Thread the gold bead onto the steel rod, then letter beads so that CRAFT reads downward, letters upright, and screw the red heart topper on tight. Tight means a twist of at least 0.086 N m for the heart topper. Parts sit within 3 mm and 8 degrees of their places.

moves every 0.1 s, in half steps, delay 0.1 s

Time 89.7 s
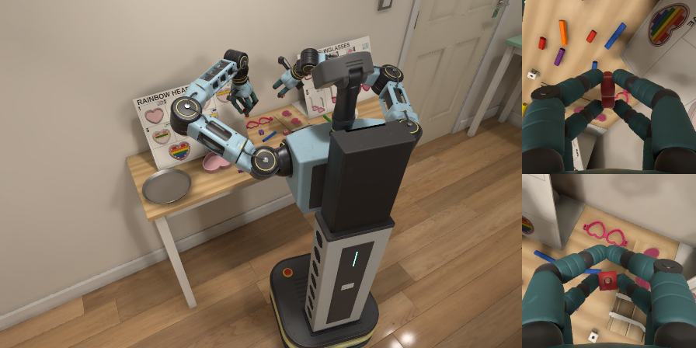C542 R514674568453576545563492577000t519492627i519504626m481514630r481483631e614653541 L479680543508598515413500549008t518511632i519487631m481487630r481512631e440639468

B501497499
B501496499
B500496499
B500496499
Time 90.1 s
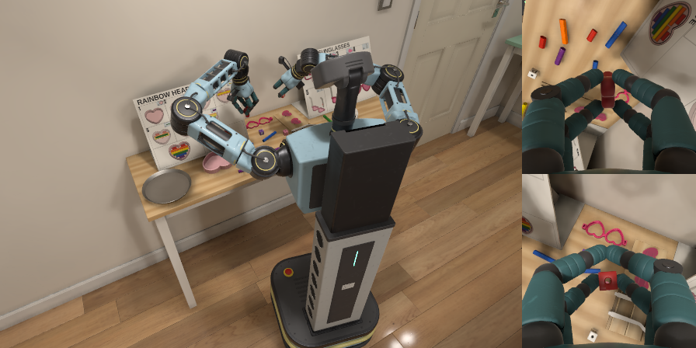C542 R515674569453576546563492577000t519492627i519504626m481514630r481483631e615653541 L481680544508598515413500549008t518511632i519487631m481487630r481512631e441639468

B501495499
B501494499
Lt500489495 B501493498
B501493498
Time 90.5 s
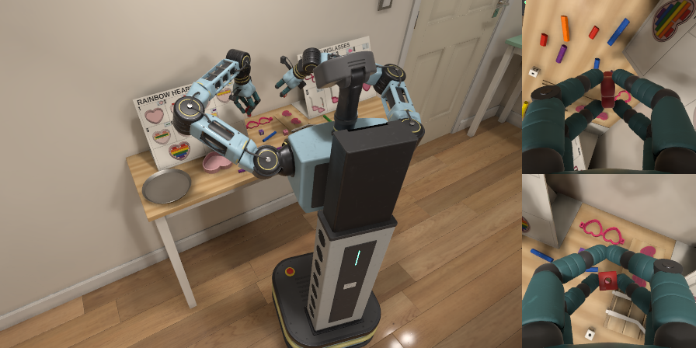C542 R517674570453576546563492577000t519492627i519504626m481514630r481483631e617653542 L482680545509598515413500549008t518511632i519487631m481487630r481512631e443639469

B501493498
B500492498
B501491498
B501491498
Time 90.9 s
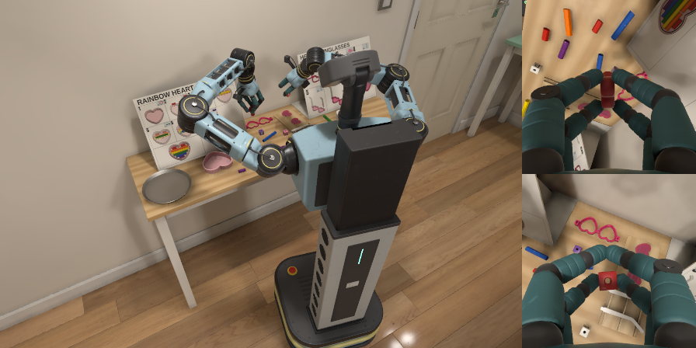C542 R521674571454576546564492577000t519492627i519504626m481514630r481483631e620653543 L486680546509598515413500550008t519510631i519487631m481487630r481511631e446639471

B501491498
B501490497
B501490497
B501490497
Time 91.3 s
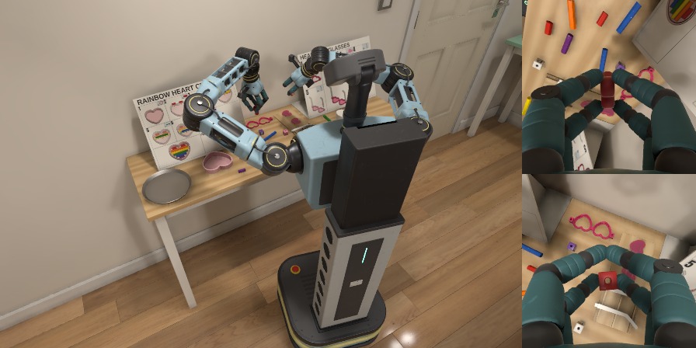C542 R526674573454576546564492576000t519492627i519504626m481514630r481483631e625653544 L490680548509598515414500551008t519510631i519487631m481487630r481511631e450639473

B501490498
B501489498
B501489497
B502489497
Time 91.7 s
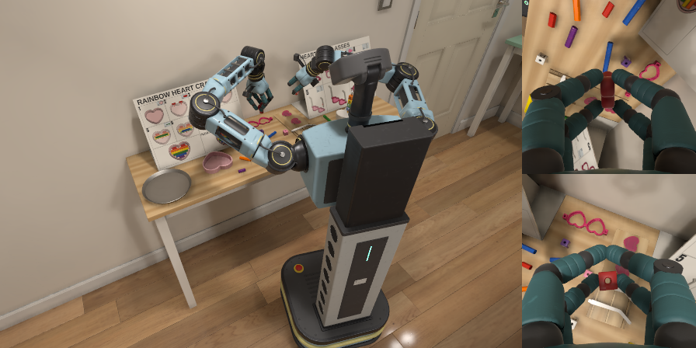C542 R531674574454576547565492576000t519492627i519504626m481514630r481483631e630653545 L495680550509598515414500551008t519510631i519487631m481487630r481511631e454639475

B502489497
B501488497
B501488497
B501489497
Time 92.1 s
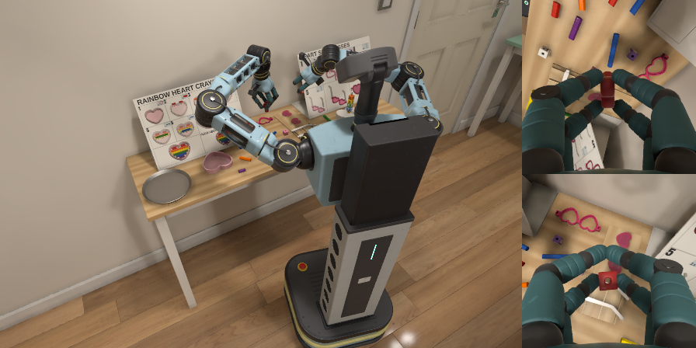C542 R536674577455576547565492575000t519492627i519504626m481514630r481483631e635653546 L501680553509598515415500552008t519510631i519487631m481487630r481511631e459639478

B501489497
B501489497
B502489497
B502489497
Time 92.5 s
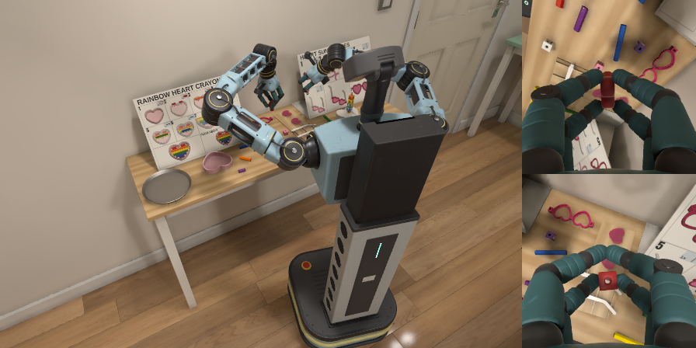C542 R542674578455576547566492575000t519492627i519504626m481514630r481483631e640653547 L506680554509598515415500553008t519510631i519487631m481487630r481511631e464639481

B501489497
B501489498
B501489498
B501490498
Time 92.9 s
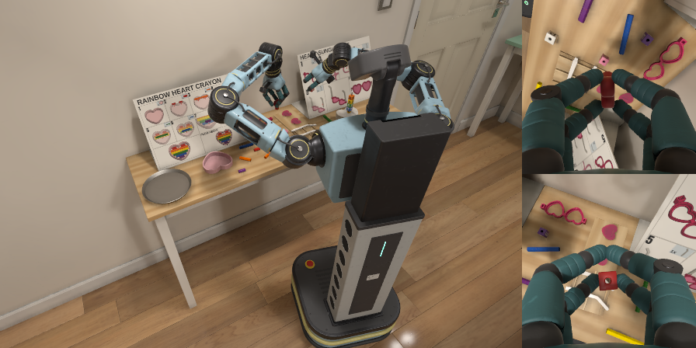C542 R547674580455576548567492574000t519492627i519504626m481514630r481483631e645653548 L511680557509598515415500553008t519510631i519487631m481487630r481511631e468639483

B501490497
B501491497
B501491498
B501491498
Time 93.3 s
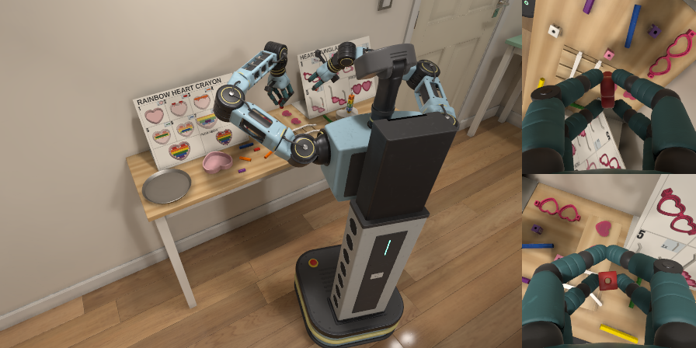C542 R552674582456576548567492574000t519492627i519504626m481514630r481483631e650653549 L516680558509598515416500554008t519510631i519487631m481487630r481511631e473639485

B501492498
B501493498
B501493498
B501493498
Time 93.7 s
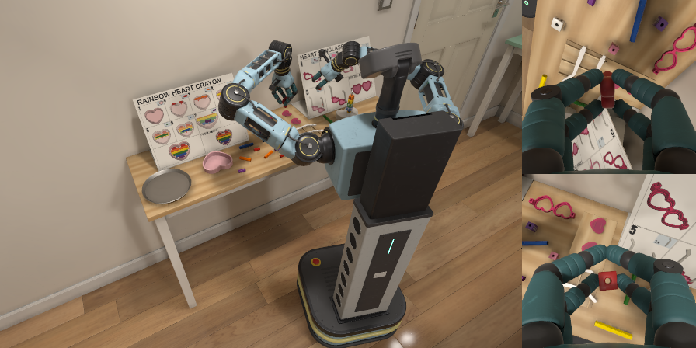C542 R557674583456576548568492573000t519492627i519504626m481514630r481483631e654653549 L520680560509598515416500555008t519510631i519487631m481487630r481511631e476639487

B500494498
B500494499
Li500518492m500515494 B500495499
B501496499
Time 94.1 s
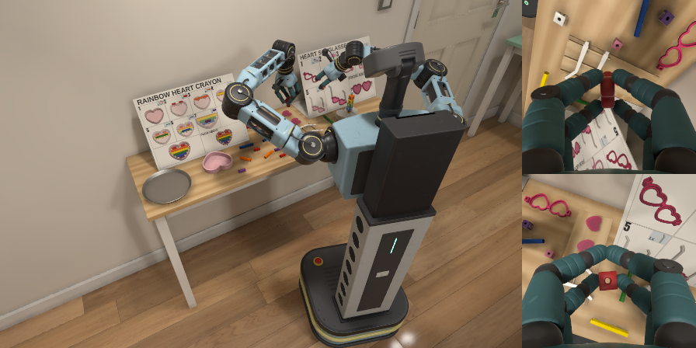C542 R560674584456576549568492573000t519492627i519504626m481514630r481483631e657653550 L523680561509598515416500555008t519510631i519487631m481487630r481511631e479639488

B501497499
B501497499
B500497499
hold
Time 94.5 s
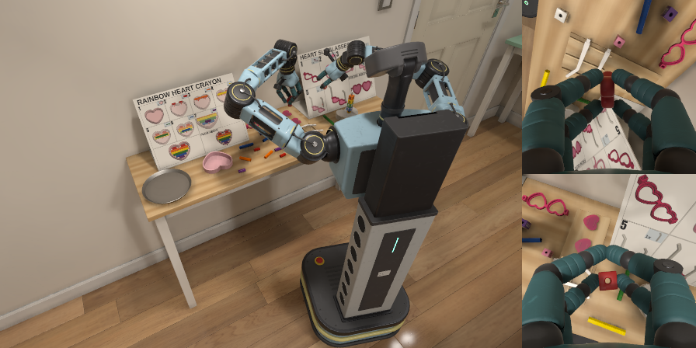C542 R561674584457576549568492573000t519492627i519504626m481514630r481483631e659653550 L525680562510598515417500555007t519510631i519486631m481486630r481511631e480639489

hold
B500499500
B501494499
B501489497
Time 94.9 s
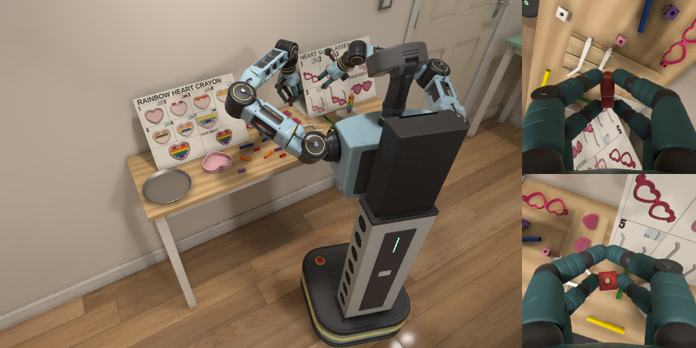C542 R562674584457576549568492573000t519492627i519504626m481514630r481483631e659653550 L526680562510598515417500555007t519510631i519486631m481486630r481511631e481639489

B501490497
hold
B500498500
B500498500
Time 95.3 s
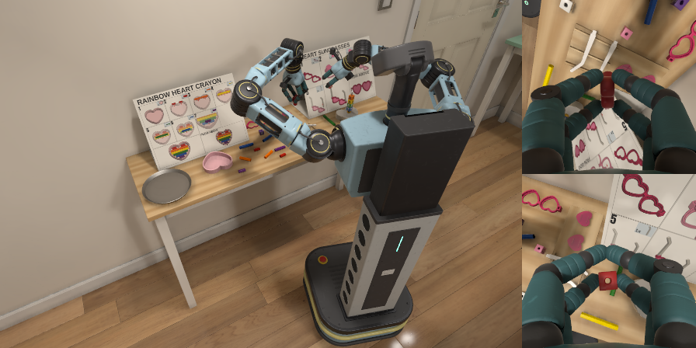C542 R567674586457576549569493572000t519492627i519504626m481514630r481483631e663653551 L531680564509599515417499556007t519510631i519486631m481486630r481511631e484639491

B501498500
B501497499
B500496499
B500495499
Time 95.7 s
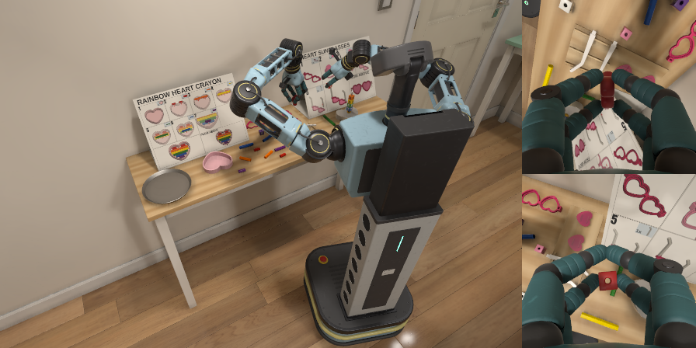C542 R567674586457576549569492572000t519492627i519504626m481514630r481483631e664653551 L530680564510598515417500556007t519510631i519486631m481486630r481511631e485639492

B501494498
B501493498
B501492498
B501492498
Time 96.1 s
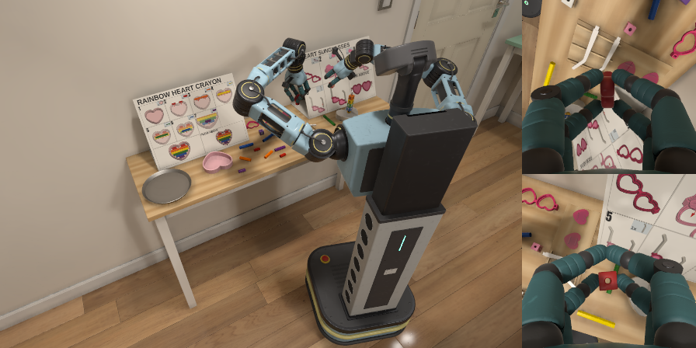C542 R570674587457576549569492572000t519492627i519504626m481514630r481483631e667653551 L533680565510598515417500556007t519510631i519486631m481486630r481511631e488639493

B501491498
B501491498
B501490498
B501490497
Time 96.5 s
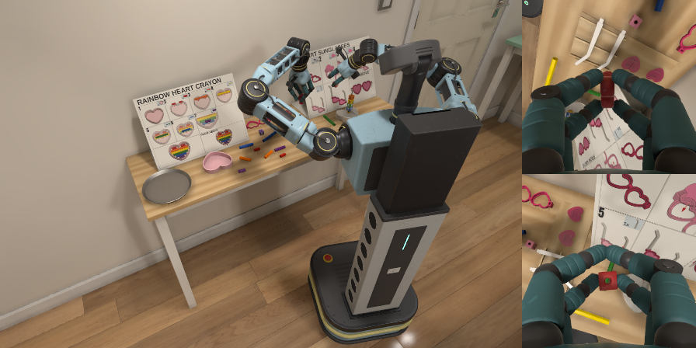C542 R574674588457576550570492571000t519492627i519504626m481514630r481483631e671653552 L537680566510598515418500557007t519510631i519486631m481486630r481511631e492639494

B501490497
B501490497
Lm500516493r500484493 B501489497
B501488497
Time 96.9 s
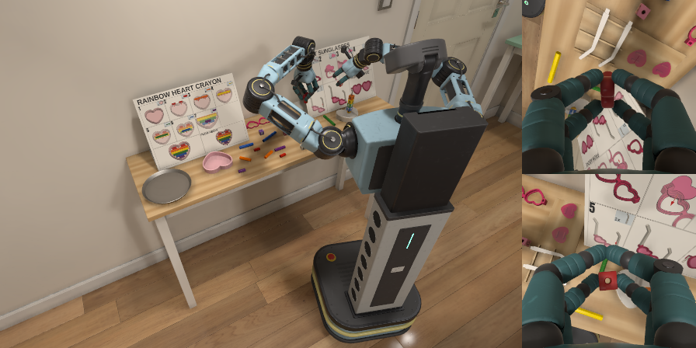C542 R580674589458576550570492571000t519492627i519504626m481514630r481483631e676653553 L542680568510598514418500557007t519510631i519486631m481486630r481511631e496639496

B501488497
B502489497
B502489497
B501489498
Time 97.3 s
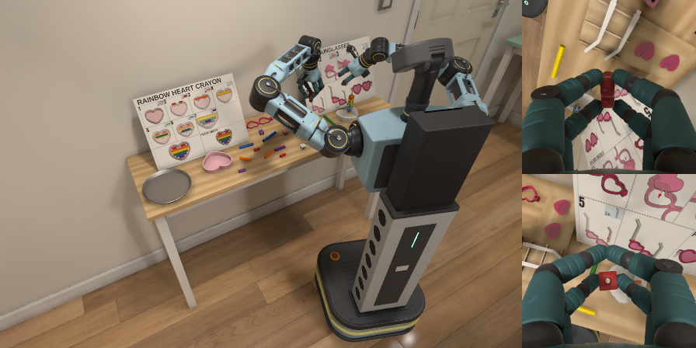C542 R586674591458576550571492570000t519492627i519504626m481514630r481483631e681653553 L548680570510598514419500558007t519510631i519487631m481486630r481511631e501639499

B501489498
B501490497
B501490497
B501490498
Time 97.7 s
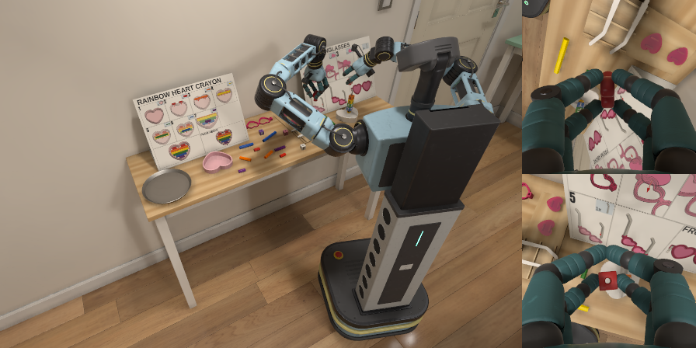C542 R591674592459576551571492570000t519492627i519504626m481514630r481483631e686653554 L553680571510598514419500559007t519510631i519487631m481486630r481511631e506639501

B501491498
B501491498
B501492498
B501493498
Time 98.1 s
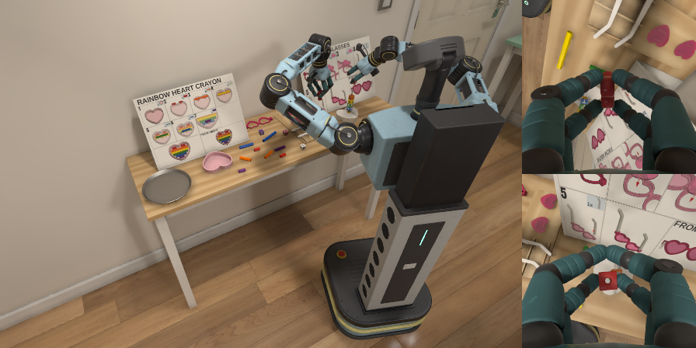C542 R595674594459576551572492569000t519492627i519504626m481514630r481483631e691653554 L558680573510598514419500559007t519510631i519487631m481486630r481511631e510639502

B501494498
B501494498
B500494499
B500495499
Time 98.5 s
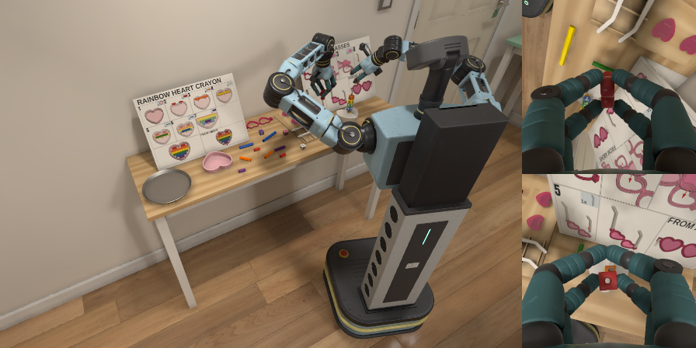C542 R599674594459576551572492569000t519492627i519504626m481514630r481483631e694653555 L561680574510598514420500560007t519510631i519487631m481486630r481511631e513639504

B500497499
B501498499
hold
hold
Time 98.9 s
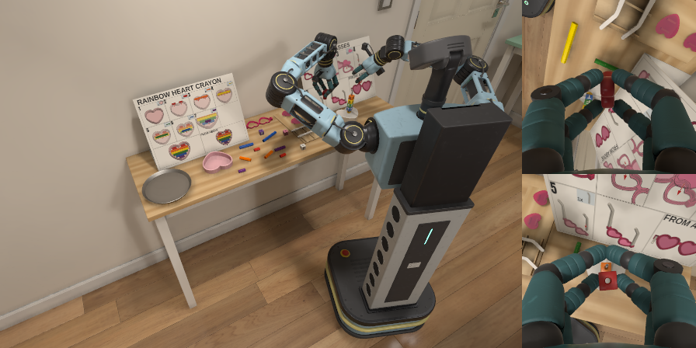C542 R601674595459576551572492569000t519492627i519504626m481514630r481483631e696653555 L563680574510598514420500560007t519510631i519487631m481486630r481511631e514639504

hold
hold
R493516507
R485534519
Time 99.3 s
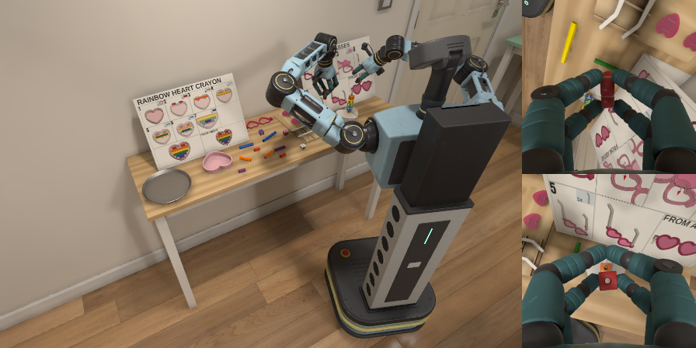C542 R601674595459576551572492569000t519492627i519504626m481514630r481483631e696653555 L563680574510598514420500560007t519510631i519487631m481486630r481511631e514639505

R479548524
R480548523
R487540516
R494532508
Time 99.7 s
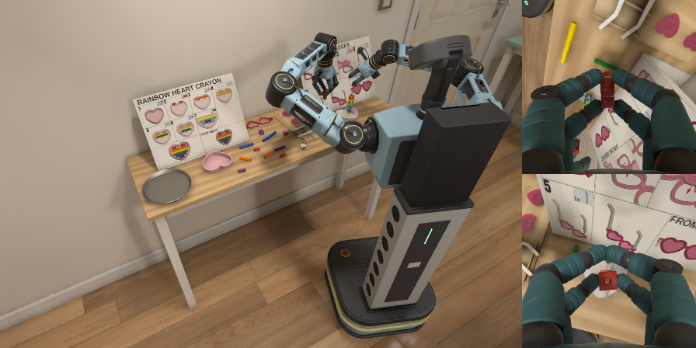C542 R598680599460576551572492569000t519492627i519504626m481514630r481483631e693656556 L563680575510598514420500560007t519510631i519487631m481486630r481511631e514639505

R499524502
R501520498
R502520497
R501522498
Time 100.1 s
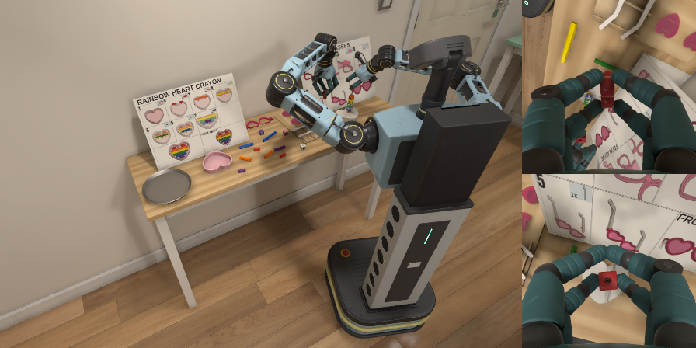C542 R597685600460576551572492569000t519492627i519504626m481514630r481483631e693659556 L563680574510598514420500560007t519510631i519487631m481486630r481511631e514639505

R501530498
R503534499
R504528498
R504516498m500481491e503500499
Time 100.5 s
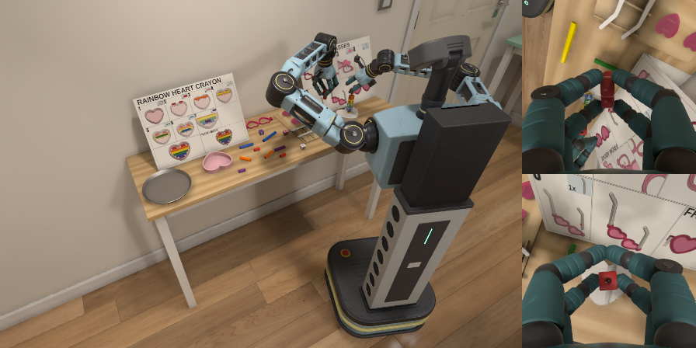C542 R597690600459576551572492569000t519492627i519504626m481514630r481483631e693661557 L563680574510598514420500560007t519510631i519487631m481486630r481511631e514639505

R502506497t500499500i500499499m500487494r500515494e500498500
R501502498t500492502i500510503m500499498r500504498
Rt500487504i500517505m500507501r500496500
Ri500516505m500508501r500494500
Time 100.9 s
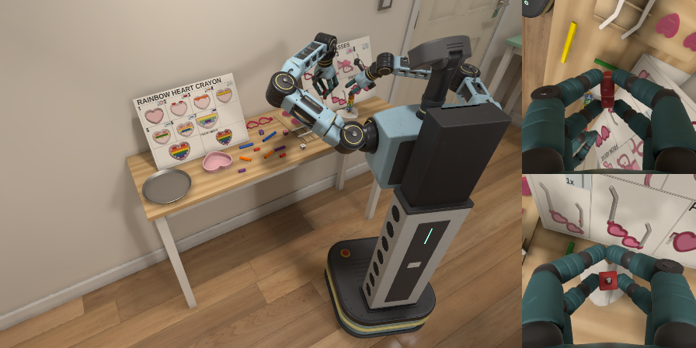C542 R597692600459576551572492569000t519489628i519506626m481515630r481483631e694661557 L563680574510598514420500560007t519510631i519487631m481486630r481511631e514639505

Rt500493502i500511503m500507501r500494501
Rm500504500r500497500
Rm500501500r500499500
hold
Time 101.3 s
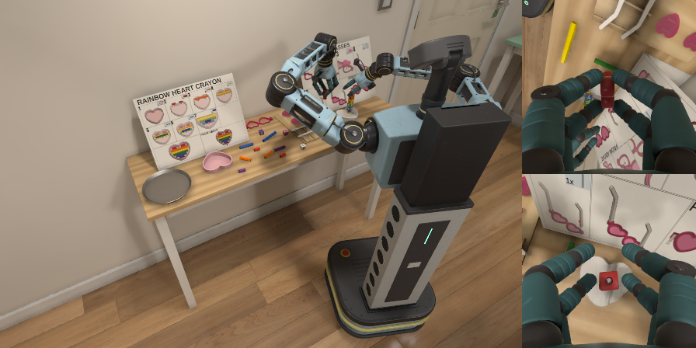C542 R597692600459576551572492569027t519478631i519522631m481523631r481478631e693661557 L563680574510598514420500560007t519510631i519487631m481486630r481511631e514639505

hold
R521480476
R538464453t500499500i500501500 L508498503
R550466447503494507500 L537496520
R548484457504488512500t500498500i500502500m500502500r500498500 L570494542
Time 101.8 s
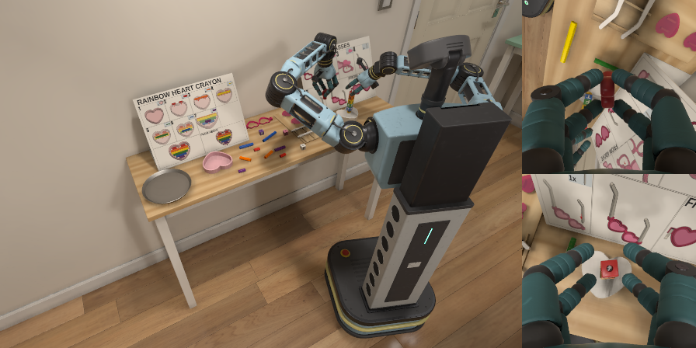C542 R600689596459575551572492569029t519478631i519522631m481522631r481478631e696661556 L563680575510598514420500560007t519510631i519487631m481486630r481511631e514639505

R542508477507478519500i500502500 L597492560
R535524490509472523500t500497500i500503500m500503500r500497500 L608494569t500489495i500519491m500518492r500482492
R530536498511468527500e585550470 L609492570t500487494i500522489m500520490r500480490
R529542500512466529500t500497500i500503500m500503500r500497500 L609492568t500486493i500524488m500522489r500478488
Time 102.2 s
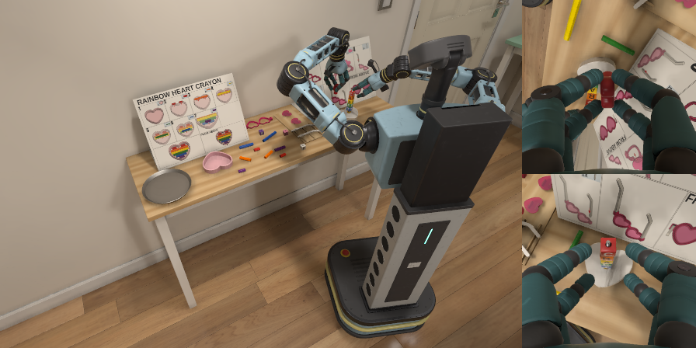C542 R606690592446568549564497577034t519475631i519525631m481525631r481475631e709664553 L578679585510599513420500560007t519510631i519487631m481487630r481511631e524635515

R528546502512464529500 L602494563503498499500t500485493i500525487m500523488r500477488
R527548503512464529500t500497500i500503500m500503500r500497500 L592500557
R526548505512464529500t500498500 L566514542
R521546504512466529500t500498500i500503500m500503500r500497500 L541526525
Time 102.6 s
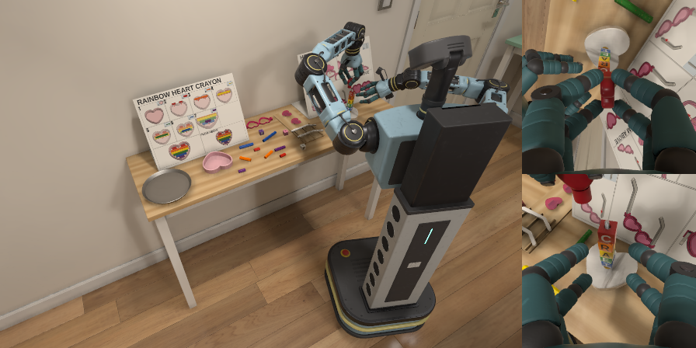C542 R610698592426555540548500588040t519472631i519527631m481528631r481473631e722673547 L594678595510599513420500559007t519510631i519487631m481487630r481511631e540634527

R516542506512468529500 L517524511
R507542507511472527500 Lt499488495i500521490m500519491r500480490
R491544513509482518500 L501504498t499491496i501518492m501516493r501484492
R473548516e473530511
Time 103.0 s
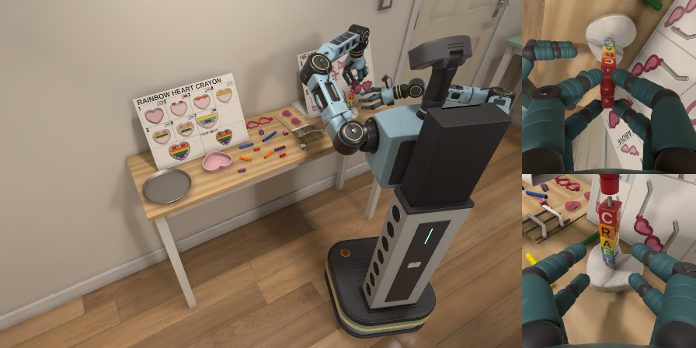C542 R612705593413540528531501595043t519470631i519530631m481530631r481470631e728680542 L598682598510599514419500559007t519510631i519487631m481487630r481511631e545635530

R456550516e456526523
R448546513e451518527 Lt500490496
R460536509
R479524503
